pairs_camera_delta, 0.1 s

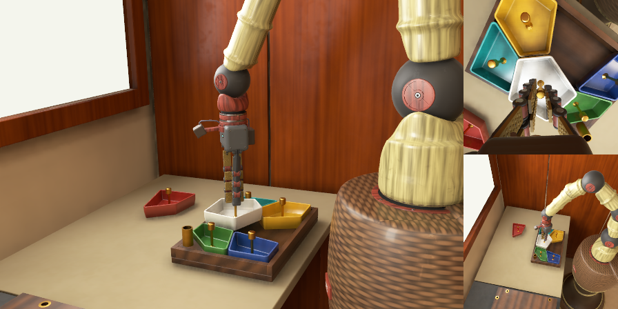R 9 99 1223, 3 97 26, 19 25 -95, 13. Base. Camera 517, -3 -97 -26

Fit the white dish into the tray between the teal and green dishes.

position x=+0 y=+17 z=+4 rotation rx=+0.0 ry=-0.1 rz=+0.1 grip=-13 | base forward=+0 left=+0 turn_left=+0.0
